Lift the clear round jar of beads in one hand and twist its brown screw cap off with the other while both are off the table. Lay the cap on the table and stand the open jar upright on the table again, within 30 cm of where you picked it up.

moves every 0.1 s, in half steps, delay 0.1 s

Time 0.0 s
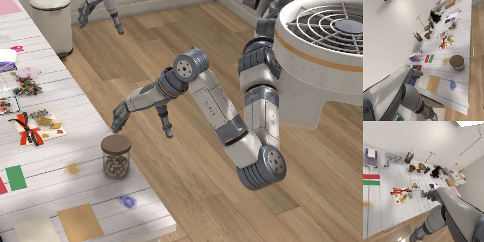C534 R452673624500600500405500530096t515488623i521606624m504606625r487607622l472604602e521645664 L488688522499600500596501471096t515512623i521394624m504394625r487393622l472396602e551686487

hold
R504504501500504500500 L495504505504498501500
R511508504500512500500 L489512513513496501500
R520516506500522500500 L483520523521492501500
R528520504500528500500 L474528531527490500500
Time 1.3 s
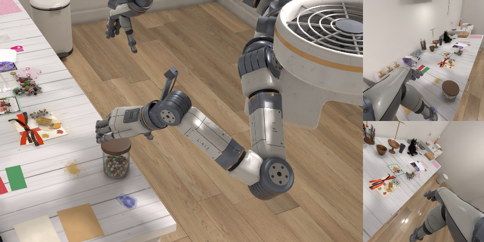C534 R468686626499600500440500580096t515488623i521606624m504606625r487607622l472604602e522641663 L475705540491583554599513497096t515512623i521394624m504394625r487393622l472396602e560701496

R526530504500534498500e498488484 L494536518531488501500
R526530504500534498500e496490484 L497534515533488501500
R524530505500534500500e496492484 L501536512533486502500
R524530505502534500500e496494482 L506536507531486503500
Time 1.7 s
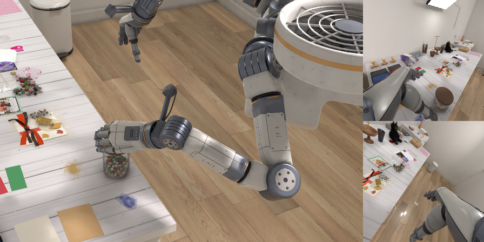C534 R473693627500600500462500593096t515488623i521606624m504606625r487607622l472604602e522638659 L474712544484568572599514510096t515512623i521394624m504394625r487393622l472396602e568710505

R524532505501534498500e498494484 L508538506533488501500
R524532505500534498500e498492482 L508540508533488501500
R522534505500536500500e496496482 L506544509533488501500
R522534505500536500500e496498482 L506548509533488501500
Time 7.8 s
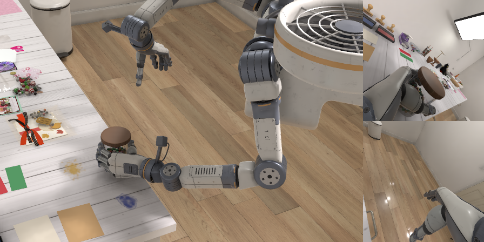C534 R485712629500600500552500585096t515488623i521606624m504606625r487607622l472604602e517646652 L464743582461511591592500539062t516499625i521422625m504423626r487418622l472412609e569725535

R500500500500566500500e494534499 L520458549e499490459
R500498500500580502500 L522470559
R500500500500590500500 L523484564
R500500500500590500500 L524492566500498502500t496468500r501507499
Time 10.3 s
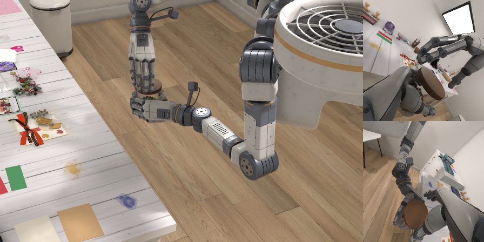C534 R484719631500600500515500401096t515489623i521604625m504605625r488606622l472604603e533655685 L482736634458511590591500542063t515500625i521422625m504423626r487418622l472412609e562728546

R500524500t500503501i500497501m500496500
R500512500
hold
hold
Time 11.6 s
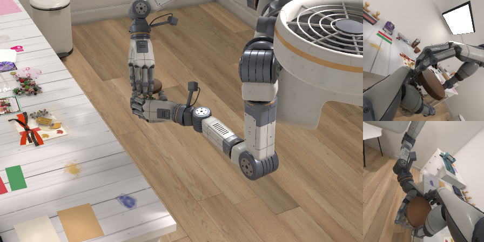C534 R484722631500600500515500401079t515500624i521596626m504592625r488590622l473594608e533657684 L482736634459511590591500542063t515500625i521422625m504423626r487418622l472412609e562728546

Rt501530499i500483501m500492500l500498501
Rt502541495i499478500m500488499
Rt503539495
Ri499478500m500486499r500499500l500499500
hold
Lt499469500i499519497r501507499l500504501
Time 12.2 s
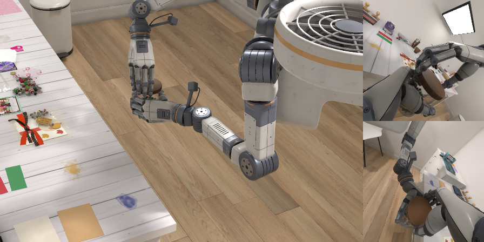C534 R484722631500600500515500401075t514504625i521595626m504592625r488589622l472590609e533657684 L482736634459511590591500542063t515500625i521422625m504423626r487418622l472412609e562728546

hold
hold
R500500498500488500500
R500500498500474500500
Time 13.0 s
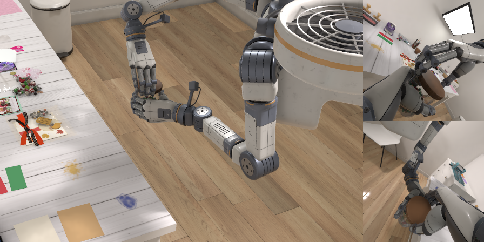C534 R484722630500600500542500409073t524505625i519595625m501590626r488588622l472590609e527658678 L482736634457511590590500543061t515500625i520423625m504424625r488420622l472412609e562728547

R504500499500456500500t488537494i502476500
R504500499500456500500t485537494
R504500501501456498500t483536494m505489499
R506500501501454498500t481536494i504475500
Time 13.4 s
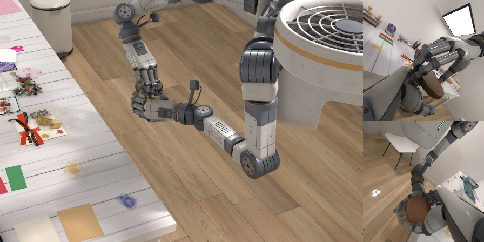C534 R484722629500600500565500424072t525506625i518595625m501590625r488588622l472590609e523660671 L483736634455511589589501545060t515499625i520423624m504425625r488421622l472412609e563728548

R506500501502452500500t480536493
R504500501500456500500 Lt499469500i500517498m501510497r500505500l502505501
R500500500500474500500t494536494i500477500m502486498
Rt505535496m501484499
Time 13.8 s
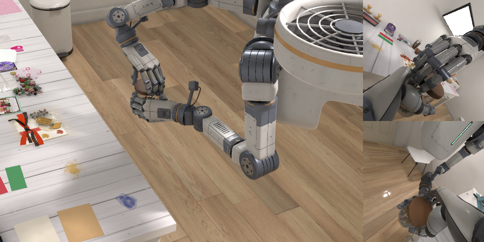C534 R485722629501600500582499443073t503506624i524594625m506594625r488588622l472590609e520661665 L482736634457511590590500543060t515498625i520423625m505425625r488421622l472412609e562728547

Rt508535496
Rt509535496m500484499
R498498500500496502500
R498498500500482502500t509536496i496478500m499484499 L502500501500502498500
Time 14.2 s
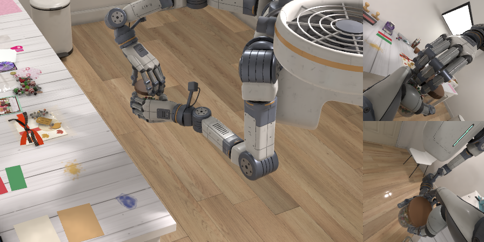C534 R485722629501600500584499445074t508505624i524594625m506593625r488588622l472590609e520661664 L482736634459511590591500542060t515499625i520423625m505425625r488421622l472412609e561728546

R500500500502466501500 L502502501500506498500e484500483
R500500500502448501500t507536495 L502502500500512500500e471500472
R500498500500432502500 L500502498500516500500
R502498501502416501500 L500502500500520498500e463496465
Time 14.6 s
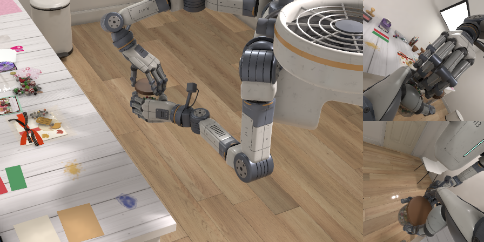C534 R485722629501600500598499480074t514505625i521595625m504592625r488588622l472590609e517661656 L483736635466510593594500534060t515499625i520423625m505425625r488421622l473412609e557728542

R502498501502404501500e491494463 L500502500500522498500
R502500500502400501500e494504483 L500502498500522498500
R502500500500400502500 L501502498500522498500
R502498500500400502500 L501502498500522498500m500509498r499506499l500505501
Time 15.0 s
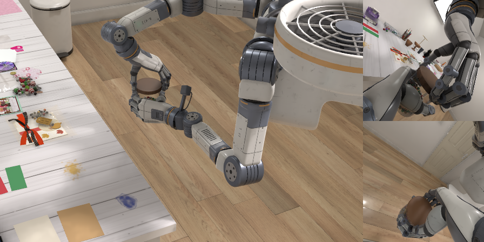C534 R486722629500600501586499551074t515505625i521595625m504592625r488588622l472590609e515660651 L483736635481511598598501519060t515498625i520423625m505425625r488421622l473412609e549727536

R502498501500400502500 L501502498501524498500
R503498503500400500500 L501502498501524498500
R503498503500400500500 L501500498501524498500
R501498504500400500500m501487499 L501500498501522498500
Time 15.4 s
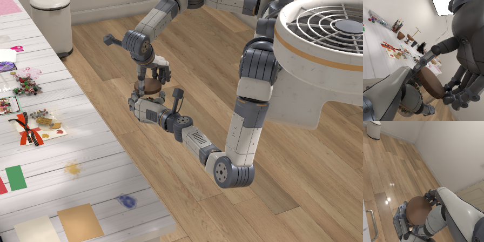C534 R486722629499600502528499596074t515504625i521595625m504592625r488588622l472590609e517654655 L484736635498511599600500502060t515498625i520423625m504425625r487422622l472413609e543725531

R501498506500400500500 L501500498500522500500
R503498505500400500500 L501500498500522500500
R503496503500402500500 L501500496500522500500e509504510
R501496504500402498500 L501500496502522500500e511506514
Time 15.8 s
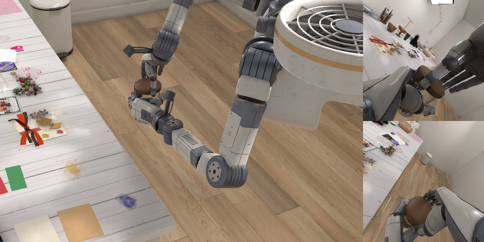C534 R486722630497600501453498588074t516504625i521594625m504592625r488588622l472590609e521647665 L485736635515511598599500485060t515498625i520423625m504425625r487422622l472413609e540724530

R501496504500402498500 L503502497500522500500
R501496504500402500500e551474568 L501502498500522500500
R500496502498404500500 L501502498500522500500
R500494500498410500500 L501502498500520500500
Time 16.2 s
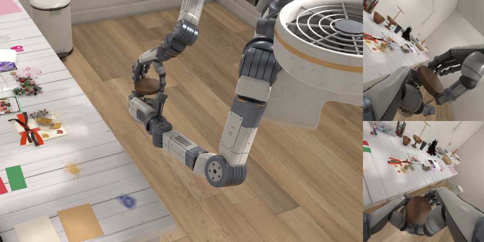C534 R486721630498600500406498534074t517505625i521595625m504592625r488588622l472590609e532642680 L486736634531511594595500469060t515499625i520423625m504425625r487422622l472413609e538724531

R500494498498418500500 L500500498500518500500t502462497i500522496m500512497r501506499l500503501
R500496498498438500500 L502498500500514500500
R498496499499456502500e530508530 L502498500500510500500
R498498500499476502500 L502500501500506500500t501463496i500523496m500513497l501502501
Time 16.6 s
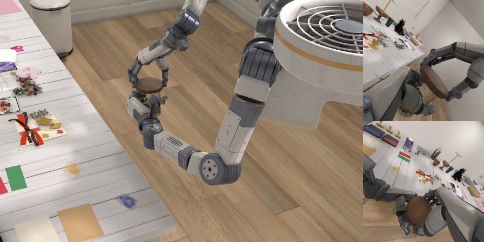C534 R485720630498600500401498485074t515505625i521595625m504592625r488588622l472590609e541642688 L487736634541510591591500459056t517496625i520423624m504425625r488422622l472413609e535723532

hold
L500498500
Lt501463495i501524495m501514496l501502500
hold
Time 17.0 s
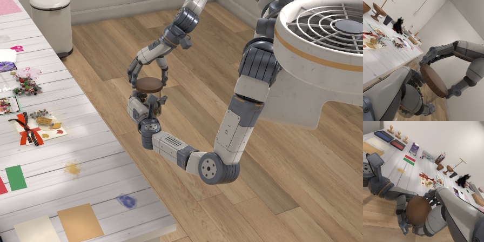C534 R485720631497600499402497481074t515505625i521595625m504592625r488588622l472590609e542643689 L487736634542510590591500458054t517495624i520424624m504426626r488423622l472411609e535723533

hold
Lt501463495i499525495m500515496r500506499l500503501
hold
hold
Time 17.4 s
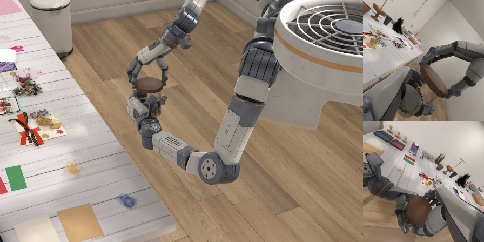C534 R485720631497600499402497482074t515505625i521595625m504592625r488588622l472590609e542643689 L487736634542510590591500458053t517494624i520425624m504428626r488423622l472412609e535723533

Lt501462494i500526494m500516495l500502500
hold
hold
R500490500
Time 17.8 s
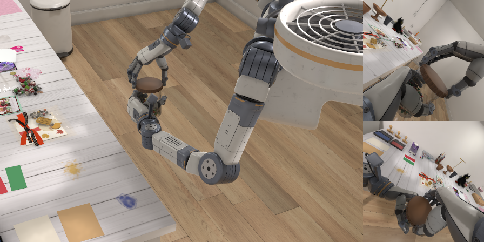C534 R485720631498600499402497482074t515505625i521595625m504592625r488588622l472590609e542643689 L487736634542510590591500458051t517493623i520426624m503428626r488424622l472414609e535723532

R500480500 L498500499l500502500
R500472500 L492500481498494500500
R496472499 L485500462498484500500
R479478488501500498500 L476500442500476500500
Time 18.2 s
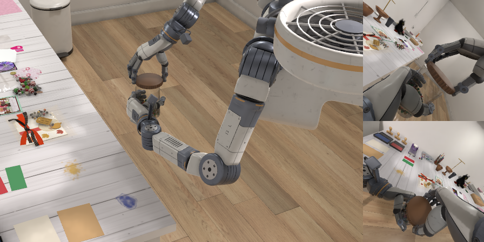C534 R485715631497600499402497482074t515505625i521595625m504592625r488588622l472590609e543639689 L485736630537511592593500463051t517493623i520425624m503428626r488424622l472415609e537723529

R458488477t501536495i499476500 L469500429500470500500l500502500
R435498466 L465502420500468500500
R421508459500500498500 L467502419500468500500
R418524457501502498500 L467500419500466500500r500506499l500503501
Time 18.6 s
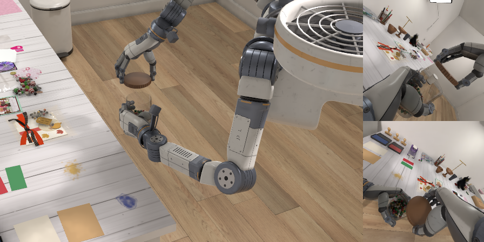C534 R472714624500600500402500482074t515505625i521595625m504592625r488588622l472590609e533639680 L477737613514511598599500486051t517493623i520425624m503428626r488424622l472416609e547722522

R421542459 L465500422500466500500
R432560464 L466500424500468500500
R441574467e457578455 L465502422500466500500l500501500
R448584471500498502500e468600466 L465504420500466500500e541500507
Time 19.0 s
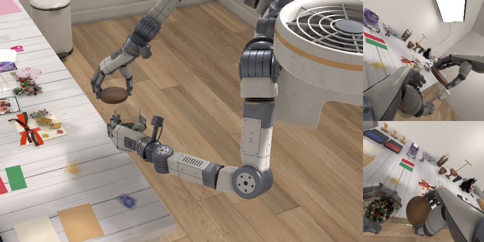C534 R457726615501600500402501482074t515505625i521595625m504592625r488588622l472590609e522650667 L469737595488512599599500512051t517493623i520426624m503428626r487424622l472416609e557722520

R456590477e477594462 L466512424500466500500e537506516
R463586484 L471530435500470502500e532516540
R470582484 L475548446500474502500e527520562
R479572490 L484548467500482500500e514518560
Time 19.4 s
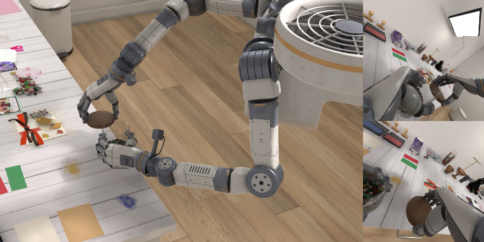C534 R449745611502600500402502482074t515505625i521595625m504592625r488588622l472590609e517668658 L462743580466512593594501534051t517493623i520426624m503428626r487424622l472416609e564724528

R489564496 L492538483500490500500e504512542
R496552499 L499522494e499506523
R500538500 L500506498
R500522500500500502500
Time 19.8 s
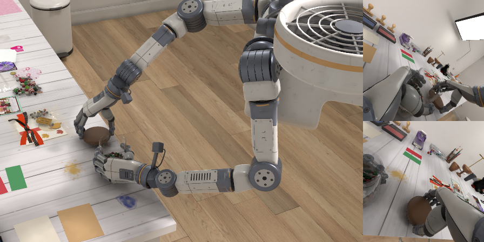C534 R447756610502600500402502482074t515505625i521595625m504592625r488588622l472590609e517676653 L461749578462512592592501538051t517493623i520426624m503428626r487424622l472416609e565726534

hold
hold
R500500502 L500500502
hold
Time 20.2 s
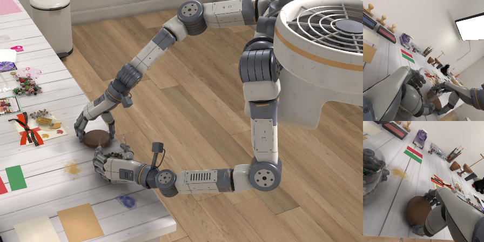C534 R447758610501600500402501482074t515505625i521595625m504592625r488588622l472590609e518677652 L461749578462512592592501538051t517493623i520426624m503428626r487424622l472416609e564726534

hold
R500504500
R500508500
R500510500
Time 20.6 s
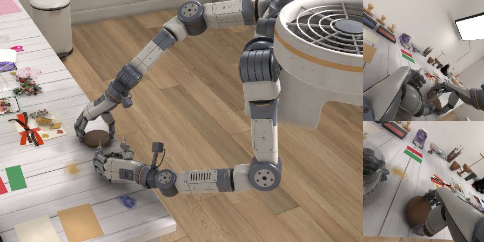C534 R447758610501600500402501482074t515505625i521595625m504592625r488588622l472590609e518677652 L461749578462512592592501538051t517493623i520426624m503428626r487424622l472416609e564726534

R500512500
R502500500
hold
hold
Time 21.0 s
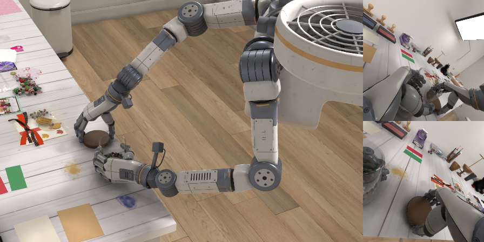C534 R447758610500600500402501482074t515504625i521595625m504592625r488588622l472590609e518677652 L461749578462512592592501538051t517493623i520426624m503428626r487424622l472416609e564726534

hold
hold
R500500500
Rt501523499i499486501m501492500 L500502500
Rt500504500i500498500m500499500 L500506500
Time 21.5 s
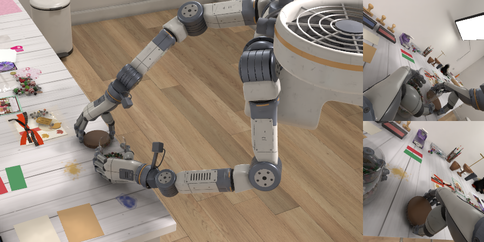C534 R447758610501600500402501482074t515504625i522595625m504592625r488588622l472590609e518677652 L461749578462512592592501538051t517493623i520426624m503428626r487424622l472416609e564726534

Rt500498500i500502500m500502500r500502500l500502500 L500508500
Rt500497500i500504500m500504500r500504500l500504499 L500508500
Rt500491500i500506500m500508500r500512500l500509496 L500508500
Rt500484498i500509499m500514500r500517500l500513494 L500510500
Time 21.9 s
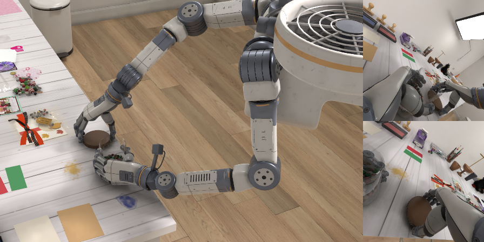C534 R447758610501600500402501482084t515499625i522600625m504596625r488593622l472595607e518677652 L461751578462512592592501538051t517493623i520426624m503428626r487424622l472416609e564726536

Rt500488498m500515500 L500510500
Ri499503499l500507497 L500500500
Rt500499500m500501500l500503498
Rm500497500
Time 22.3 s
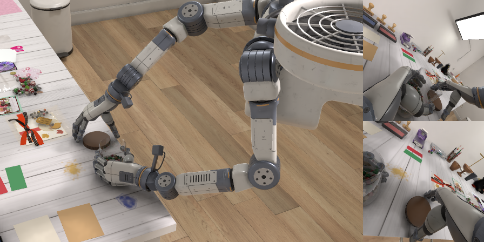C534 R447758610501600500402501482096t515487623i521606624m504610625r488607622l472603603e518677652 L461751578462512592592501538051t517493623i520426624m503428626r488424622l472415609e564726536

Rm500496500
hold
Rl500499501
R500496500l499500500 Lt499472498i500519497m501512497r500504499
